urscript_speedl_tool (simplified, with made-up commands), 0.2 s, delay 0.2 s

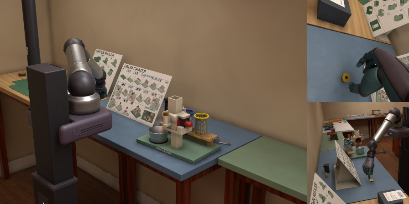R -328 820 2355, 0 100 1, -14 -1 99, 28, tips 15 17 124, 15 77 125, 7 43 74, -10 40 66, -21 40 59. Base. Camera 1759, 0 32 95, 100 0 0

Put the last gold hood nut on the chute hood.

speedl(in_tool([0.005, -0.005, 0.024, 0.00, 0.00, 0.00]), a=5)
rq_move(179)
set_thumb([0.000, 0.000, 0.000])
set_index([0.000, 0.000, 0.000])
set_middle([0.000, 0.000, 0.000])
set_ring([0.000, 0.000, 0.000])
set_little([0.000, 0.000, 0.000])
set_base([0.000, 0.000, 0.00])
